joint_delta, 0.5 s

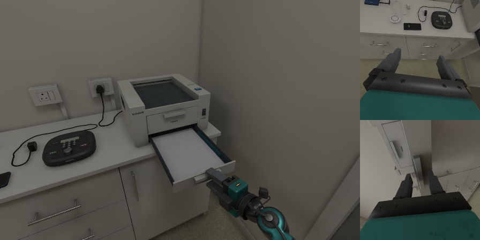R joints -22 5 18 112 -109 27 29, 443 -309 45, 97 14 -17, -17 -2 -98, 42. L joints -8 52 40 139 -116 87 13, 392 369 276, 78 -10 -62, -14 -99 -3, 94. Torso joints 135. Camera 121 -39 504, 78 -38 -50, -44 -90 0

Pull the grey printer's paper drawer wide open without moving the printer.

R395502534584573501469552 L500500499500500500500500
